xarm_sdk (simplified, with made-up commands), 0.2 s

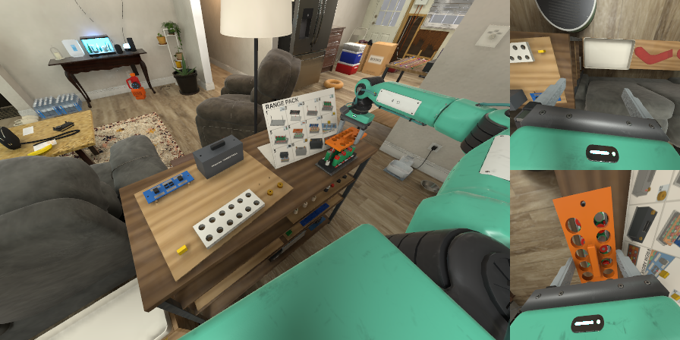R 517 -708 151, 0 1 -100, 99 15 0, 77. L 405 349 367, 0 0 -100, 0 100 0, 110. Base. Head -28 45. Camera 126 -39 599, 63 -33 -71, -46 -89 0
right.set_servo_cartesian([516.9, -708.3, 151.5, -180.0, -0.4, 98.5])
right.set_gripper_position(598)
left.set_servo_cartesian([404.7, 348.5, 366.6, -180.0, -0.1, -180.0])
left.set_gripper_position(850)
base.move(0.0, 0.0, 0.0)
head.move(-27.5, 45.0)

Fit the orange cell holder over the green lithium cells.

right.set_servo_cartesian([516.2, -708.2, 149.0, -180.0, -0.5, 98.5])
right.set_gripper_position(508)
left.set_servo_cartesian([404.7, 348.6, 366.6, -179.9, -0.1, -180.0])
head.move(-27.4, 45.0)
